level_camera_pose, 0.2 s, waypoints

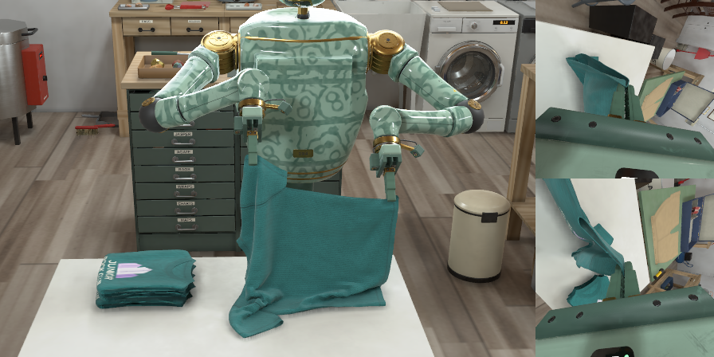R -32 672 1723, 2 73 -68, 1 -68 -73, 3. L 308 770 1733, 2 73 -68, 2 -68 -73, 3. Base. Camera 1803, 0 38 92, 100 -1 0
R492668681502573432501432427003 L577693683502573432502432427003 B500500500

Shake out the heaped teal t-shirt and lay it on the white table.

R493671683502574433501433426004 L578695686502575434502434425005
